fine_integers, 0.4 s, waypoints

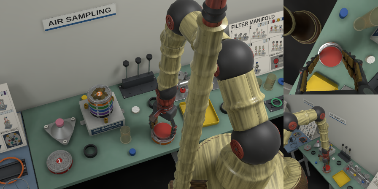R 443 203 55, 0 0 -100, 61 79 0, 86. Base. Camera -508 321 1500, 62 -1 -78, -2 -100 1
44349,20311,5541,10085,29722,30,8600,0,0,0

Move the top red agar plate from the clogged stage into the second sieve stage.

44329,20257,4209,10081,29705,53,8473,4,-4,0
